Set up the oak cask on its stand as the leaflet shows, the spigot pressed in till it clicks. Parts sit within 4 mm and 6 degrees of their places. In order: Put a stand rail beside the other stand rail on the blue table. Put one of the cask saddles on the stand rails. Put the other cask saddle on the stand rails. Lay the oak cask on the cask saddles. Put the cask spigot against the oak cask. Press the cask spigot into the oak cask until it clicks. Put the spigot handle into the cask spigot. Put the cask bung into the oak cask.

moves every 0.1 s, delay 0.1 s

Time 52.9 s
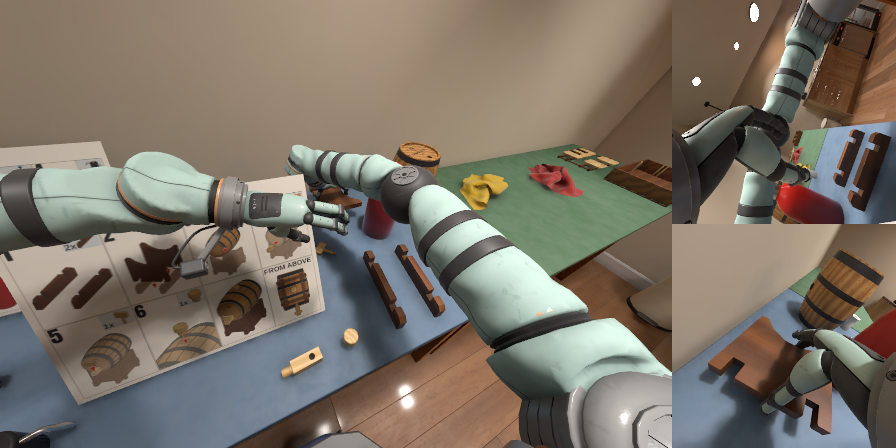C543 R501606399488595528592500538080t506499605i521612591m503601602e532546322 L498558311560573533420558517056t513495605i518427606m503426605e396530259 E476532

R502486497505487502500 L500491506492493491500t500496500
R502485496506485502500 L501489507491491489500i500504500m500505500
R501484495506483502500 L502486508491490489500t499497500i500505500m500504500
R501484494506482502500 L503483509491489489500
R502484494506482502500 L504481509491489488500t500497500
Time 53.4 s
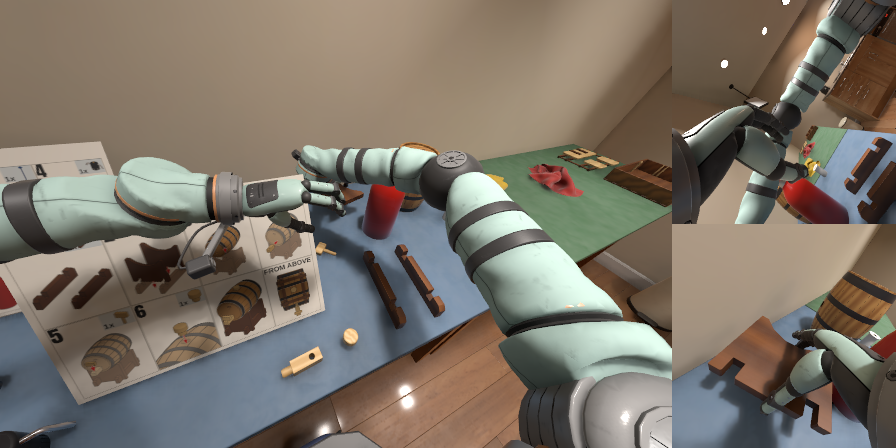C543 R501599399477592533580498560080t506499605i521612591m503601602e549539325 L499553315567567532430571497046t513491605i518432606m504433605e395535259 E476532

R502484494505482501500 L504479509491488488500i500502500m500501500
R501485494505482500500 L505477509491487489500t501493499i500506499m500503499
R501485493505482499500 L506476509491487490500t500499500i500501500m500501500
R501485492505482499500 L507476509491487490500i500499500m500499500
R501485492506482499500 L507475509491487490500i500497500
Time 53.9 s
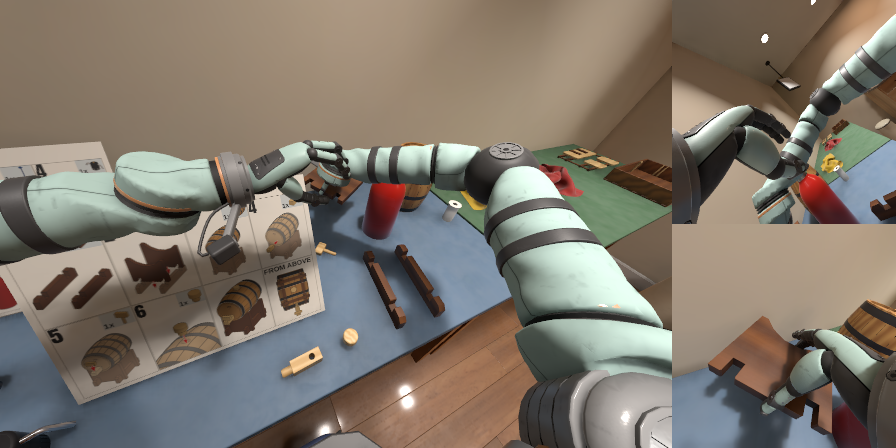C543 R501591396465588532554491583080t506499605i521612591m503601602e565535323 L501541321572559536450581469036t513485604i518438605m504436605e396537260 E476532

R501485491506482498500 L506475510491486491500i500498500m500499500
R501485491505482497500 L506475510490486492500
R501485490505483497500 L506475510490486492500
R501485490506483497500 L505476510490486492500
R501484490507483496500 L504478510490486493500e514482505
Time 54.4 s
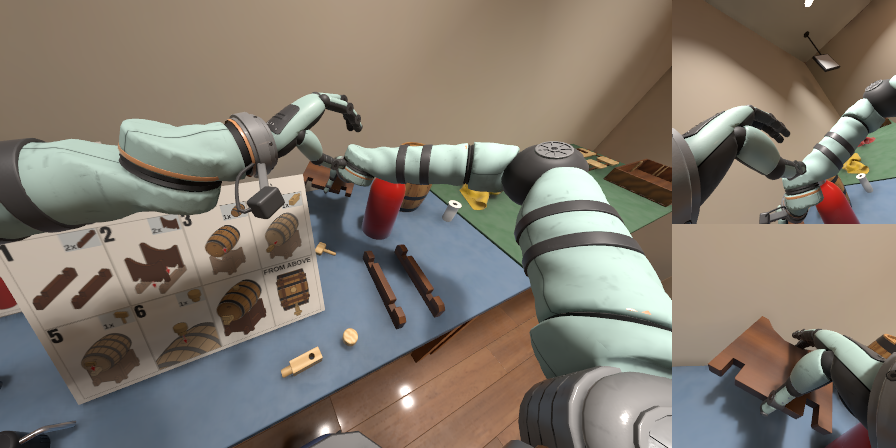C543 R501584392458587528523480595080t506499605i521612591m503601602e576532320 L505528328571555544475579444040t513487605i518435605m504434605e402531264 E476532

R500483489507483495500 L503479510490486493500e516478504
R500483488507483495500 L502481510489486493500e516482504
R500483488507483495500 L501482510488486494500e516482503
R500482489508484495500 L499485511488487494500e516481502
R500482489509485494500 L497488511488487494500
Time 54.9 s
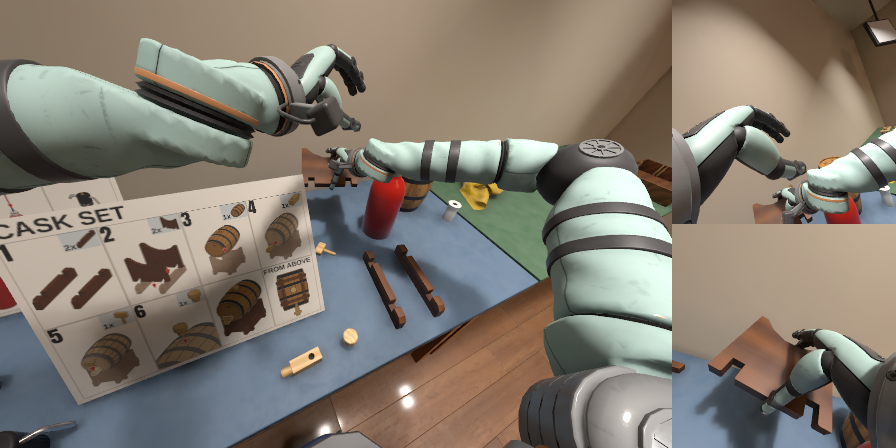C543 R501576386458587526489467594080t506499605i521612591m503601602e585528315 L507518335566556550502566425040t513487605i518435605m504434605e410520266 E476532

R499480488510485494500 L495490511488488494500
R500480488510485494500 L493494511487489494500
R500480488510485495500 L491497511487489494500
R500479488511486495500 L490499512487489494500
R500479488512487495500 L489501512486490493500
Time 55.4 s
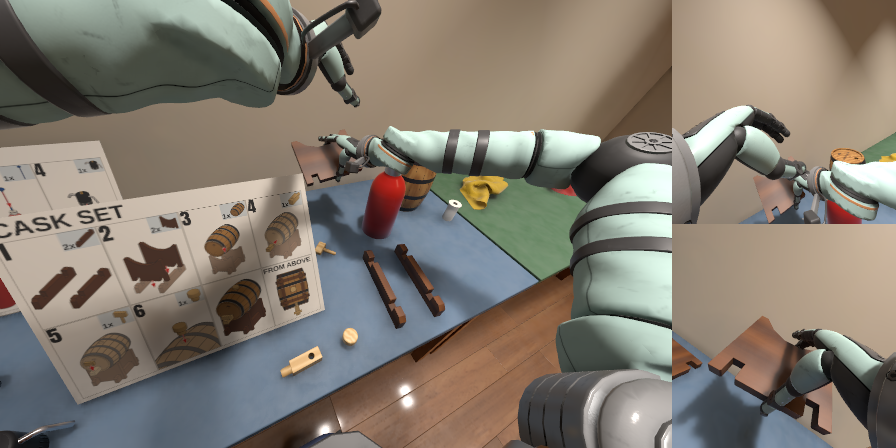C543 R502566381459586530459454579080t506499605i521612591m504601602e591524311 L504515342562561550526544414040t513487605i518435605m504434605e418512266 E476532

R500479488513487496500 L487504512486491493500
R500478489513487497500 L485506512487491493500
R500478489514487497500 L485507512487492493500
R501478489514487498500 L484509512486493493500
R501477489514487499500 L484509511486493492500
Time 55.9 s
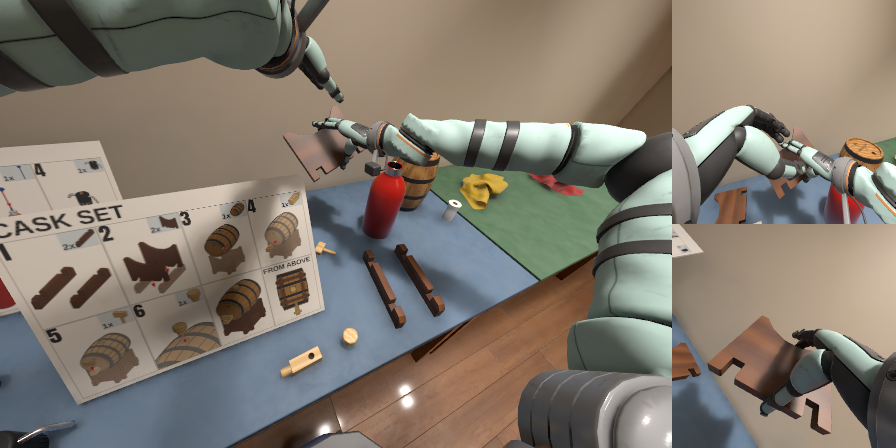C543 R502555375457581541438441552080t506499605i521612591m504601602e596521306 L497518350562565543545515412040t513487605i518435605m504434605e421511267 E476532

R501478490514488500500 L484509511487494492500
R501478490514488501500 L484508512487495491500
R500479490514487502500 L486507512487495491500
R501479491514487503500 L487505512488495491500
R502482492512489504500 L489502511489496491500
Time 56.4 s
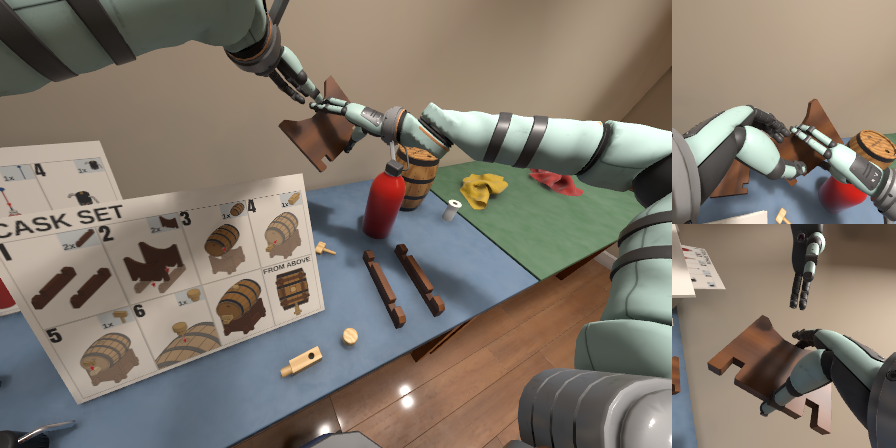C543 R502544371446568550430431518080t506499605i521612591m504601602e600521302 L489524357569565533554484418040t513487605i518435605m504434605e423514269 E476532

R501483492511490505500 L492500509490497492500
R501486493509491504500 L494497507492498493500
R500489495506493503500 L496496505494499495500
R499493496503496502500 L497497501497499497500
hold
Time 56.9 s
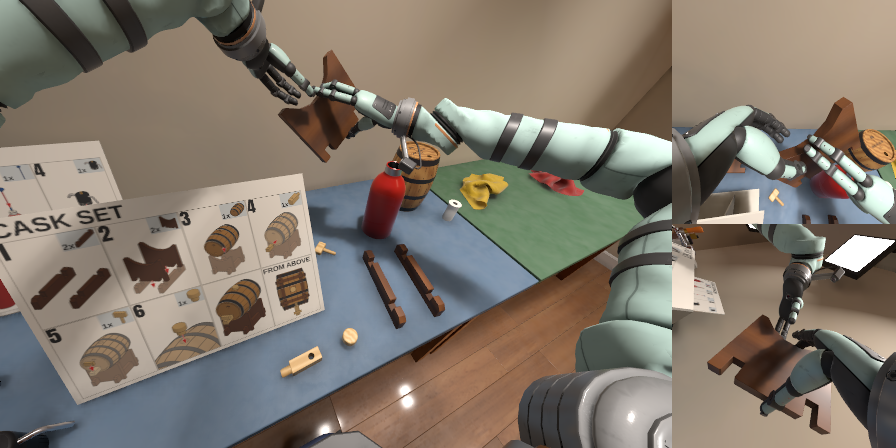C543 R502536368433555550434426492080t506499605i521612591m504601602e602524301 L485524362576560525554462425040t513487605i518435605m504434605e430516272 E476532

hold
hold
L500499498
hold
R499498499
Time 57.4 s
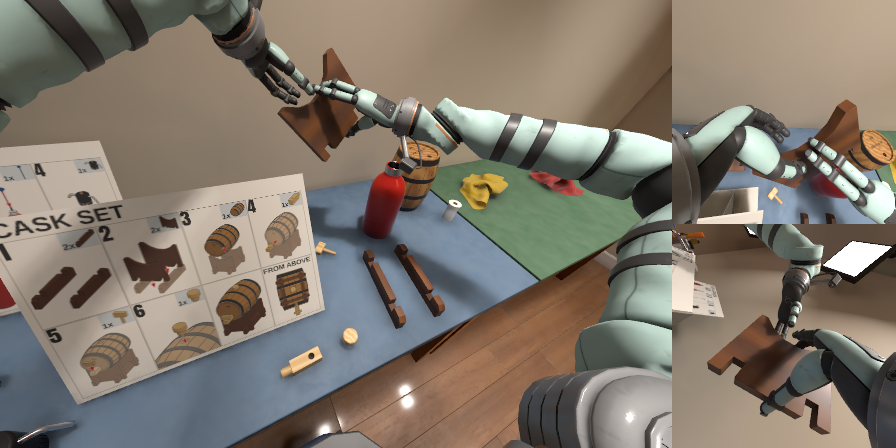C543 R502536367432554550434425491080t506499605i521612591m504601602e602524301 L485524363577559525554461426040t513487605i518435605m504434605e430516272 E476532

R498498499 L500499497
hold
L499498497
hold
hold
L500501499503501500500t500495500i500505500m500505500
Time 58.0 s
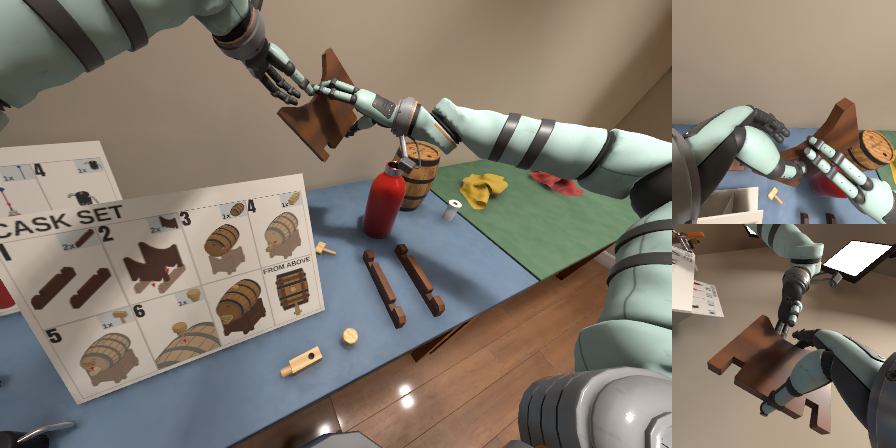C543 R502536368432554550434425491080t506499605i521612591m504601602e602524302 L485524362577559525554461426040t513487605i518435605m504434605e430516272 E476532

L501505500506502500500
L508509502504502500500t500498499i500502500m500502500
L515512504t500494499i500503500m500501500
L516511504t500499500i500501500m500501500
L513507502t500494499i500504499m500502500
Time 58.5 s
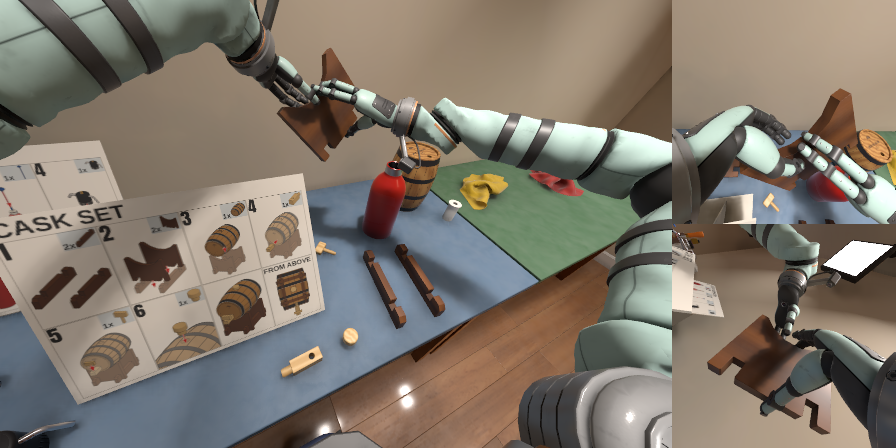C543 R502536368432554550434425491080t506499605i521612591m504601602e602524302 L489528364577558526553465422032t513483604i518439605m504438605e431519273 E476532

L506503499t500501500i500499500m500501500
L500500498i500499500
hold
hold
R500498498
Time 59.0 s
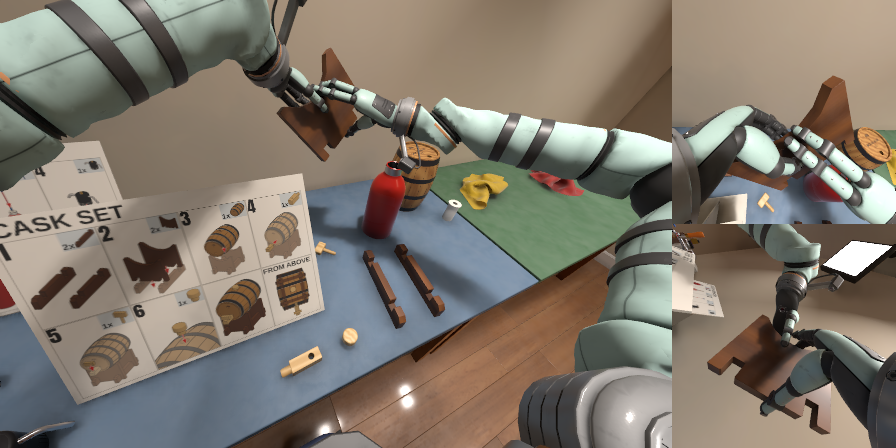C543 R502536368432554550434425491080t506499605i521612591m504601602e602524302 L492531365577558526553465423029t513481604i518439605m504439605e433520274 E476532

hold
hold
L499497497
hold
hold
hold
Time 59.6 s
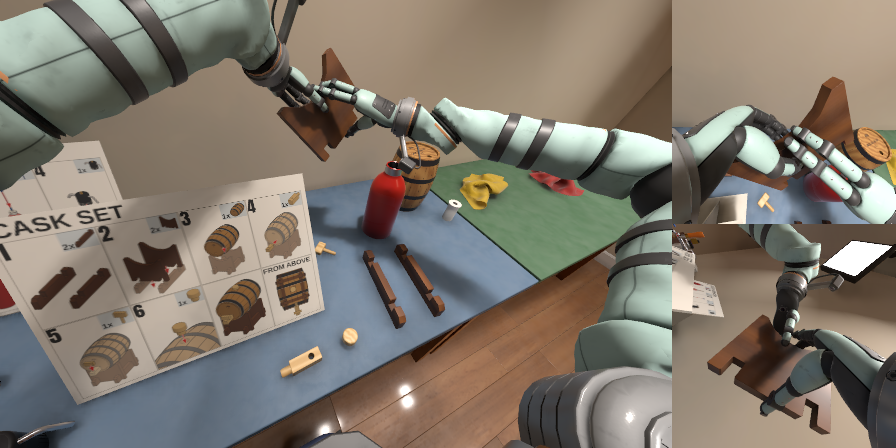C543 R502536368432554550434425491080t506499605i521612591m504601602e602524301 L492530365577558526553465423030t513482604i518439605m504439605e433520274 E476532

Lt500496500i500504500m500504500
hold
Lt500496500i500504500m500504500
Lt500497500i500505500m500504500
Lt500497500m500504500
Lt500497500i500505500m500504500
Lt500497500i500505500m500505500
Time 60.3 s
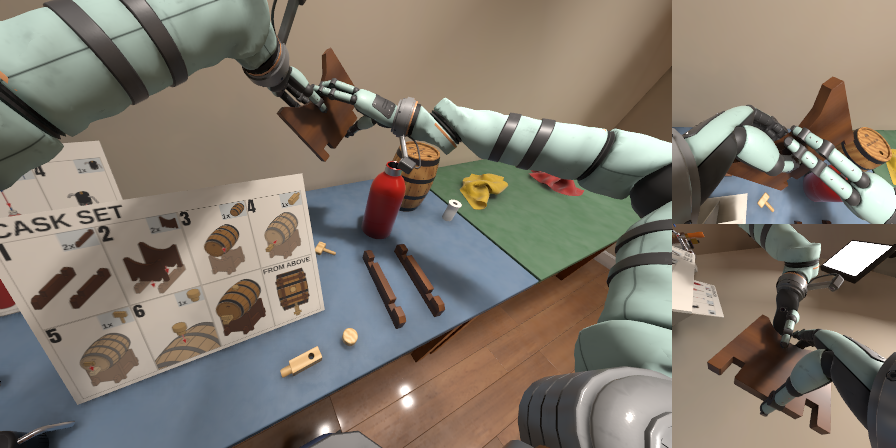C543 R502536368432554550434425491080t506499605i521612591m504601602e602524301 L492530365577558526553465423019t513477604i518446605m504445605e433520274 E476532

Lt500497500i500505500m500504500
Lt500496500i500501500m500505500
Lt500498499i500502499m500500499
Lt500492498i500506498m500502499
Lt501486495i499510496m500503498
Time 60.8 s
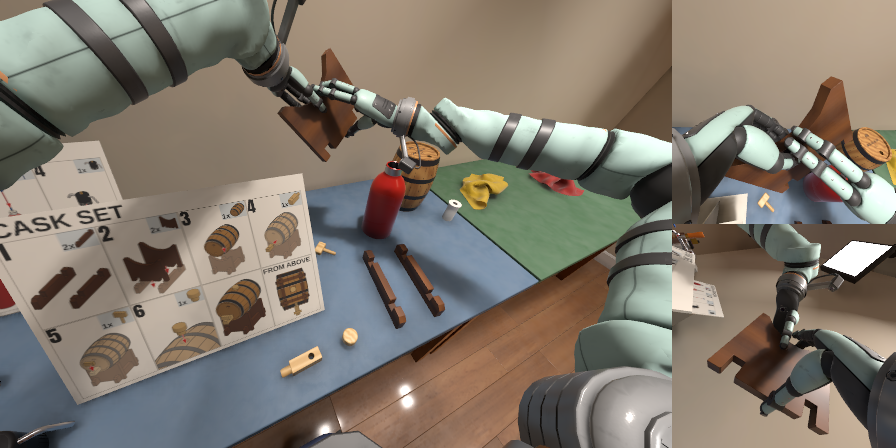C543 R502536368432554550434425491080t506499605i521612591m504600602e602524301 L492530365577558526553465423013t513475605i518449606m504450606e433520274 E476532

Lt501485495i499511496m500505498
Lt501485495i499511496m500506498
hold
hold
Rt500510502m500490503
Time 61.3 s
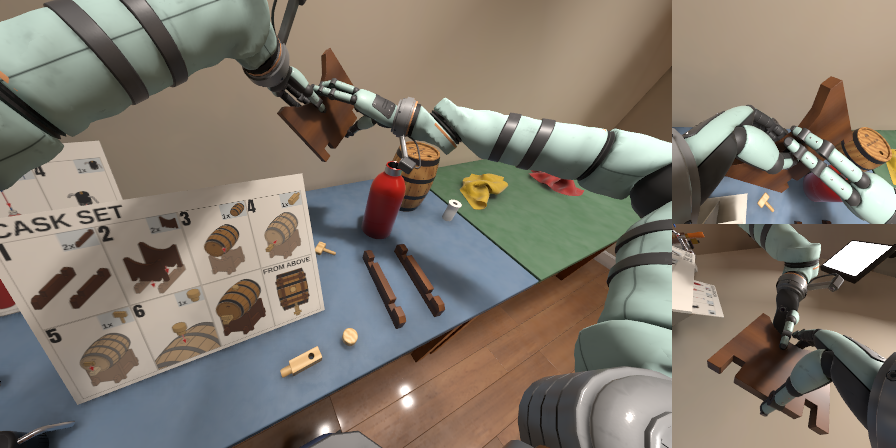C543 R502536368432554550434425491080t506499605i521612591m504601602e602524301 L492530365577558526553465423011t513474604i517450605m503450605e433520274 E476532

Rt500501500m500500501
Rt500499500i500501499m500501499
Rt500499499i500502498m500501498
Rt499498499i500503497m500502498
Rt499498499i500504496m500503498
Rt502486494i499501497m500505495
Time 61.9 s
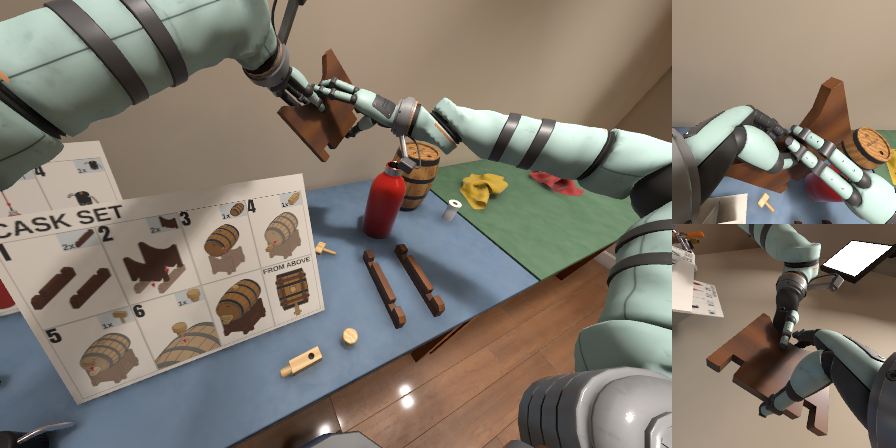C543 R502536368432554550434425491080t506497604i521612591m504603601e602524301 L492531365577558526553465423011t513474604i517450605m503450605e433520274 E476532

Rt505484494i498495503m499501497
Rt505486495i498490507m499497500
Rt504492497i498490507m499495502
R504495495i499492505
R512489489i499495503m500497501
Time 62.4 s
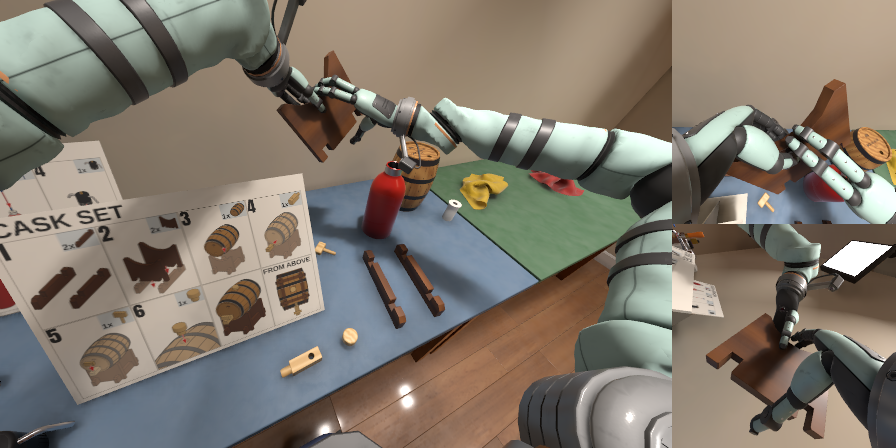C543 R502536368432554550434425491080t511481598i519605595m503603599e602524301 L492531365577558526553465423011t513474604i517450605m503450605e433520274 E476532

R516485485
R516484486t501500500i500498501m500499500
R511489490
R504494494i500499500
hold
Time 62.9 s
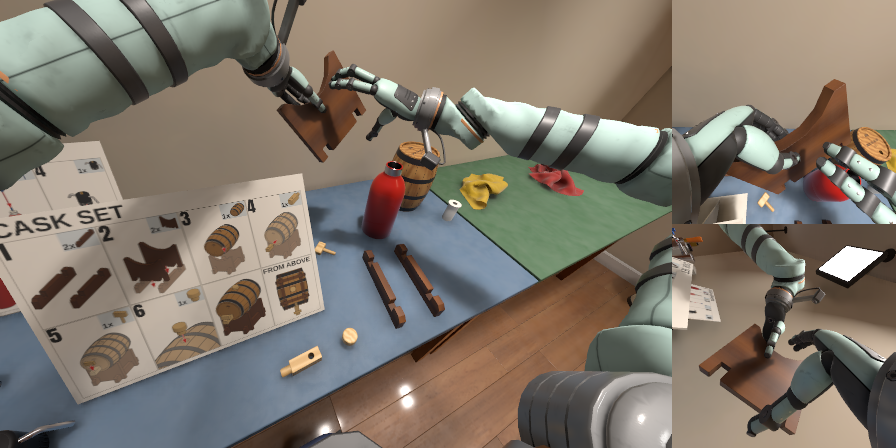C543 R509530362432554550434425491080t513480598i518599598m503600600e608522294 L492530365577558526553465423011t513474604i517450605m503450605e433520274 E476532

hold
R500498499
B497497496
B488488483
B477478467
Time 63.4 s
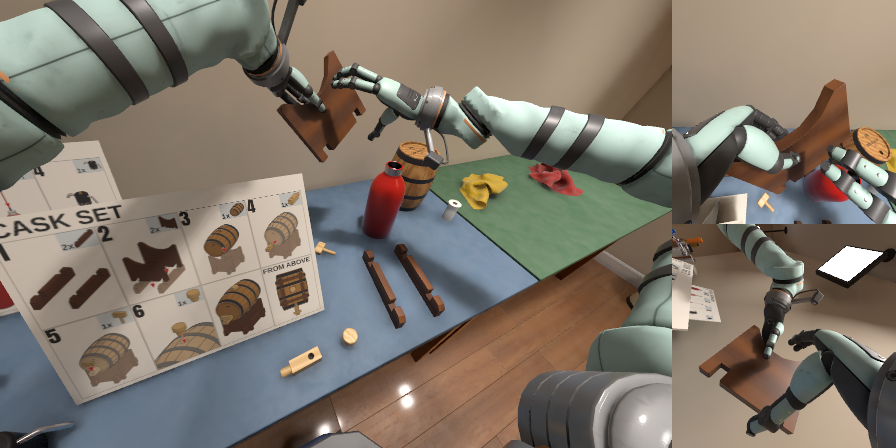C543 R510530362432554550434425491080t513480598i518599598m503600599e609522294 L492531365577558526553465423011t513474604i517450605m503450605e434520274 E476532

R508497495501500501500 B469470456
L511496495501500501500 B466467452
B469470456
R496499500 B477477467
L487500500 B489489484
